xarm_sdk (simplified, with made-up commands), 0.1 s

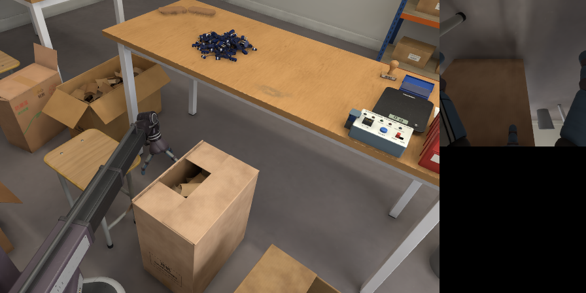R 447 724 273, 27 -28 -92, 94 29 19, 142, tips 0 -109 127, 94 54 130, -94 55 129. Camera 431 -339 1392, 18 71 -68, 98 -17 7
arm.set_servo_cartesian([447.4, 724.0, 272.7, 168.2, 19.8, 102.9])
arm.set_gripper_position(850)
arm.move_thumb(0.0, -108.6, 127.2)
arm.move_index(93.6, 54.1, 130.0)
arm.move_middle(-94.5, 54.8, 129.3)

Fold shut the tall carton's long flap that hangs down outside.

arm.set_servo_cartesian([472.1, 699.6, 272.5, 168.2, 19.8, 103.0])
arm.move_thumb(0.0, -108.5, 127.4)
arm.move_index(95.3, 55.1, 128.3)
arm.move_middle(-95.5, 55.4, 128.2)
